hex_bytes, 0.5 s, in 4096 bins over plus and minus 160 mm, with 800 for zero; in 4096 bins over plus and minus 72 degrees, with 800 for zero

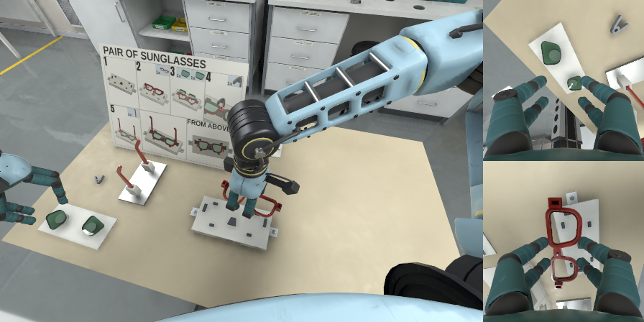R 18 435 207, 1 100 1, -43 1 -90, 41, tips 19 -29 131, 19 29 131, -19 29 131, -19 -29 131. L -439 431 188, 18 97 -19, 71 0 71, 48, tips 19 32 131, 19 -32 131, -19 -32 131, -19 32 131. Base. Camera 534, 0 81 58, 100 0 0

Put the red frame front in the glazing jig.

6A69149897FC7FE759C378008008008008008008008008008008008008047FD801800800800916800800800800800800800800800800800800800800800
